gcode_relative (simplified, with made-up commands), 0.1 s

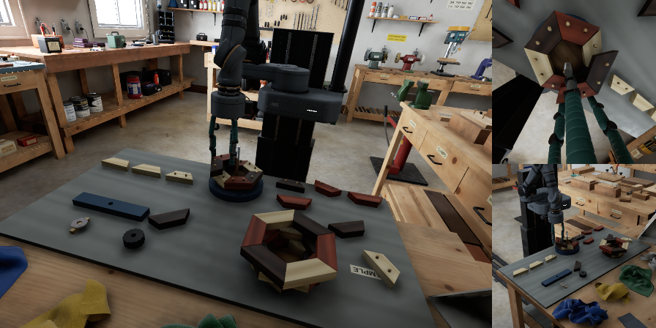R 365 -119 89, 0 0 -100, 99 -11 0, 61. Base. Camera 1058 161 459, -85 -26 -47, -33 94 8

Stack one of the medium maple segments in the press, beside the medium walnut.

G91 G1 X0.0 Y0.0 Z4.0 A0.0 B0.0 C0.0 S67.7
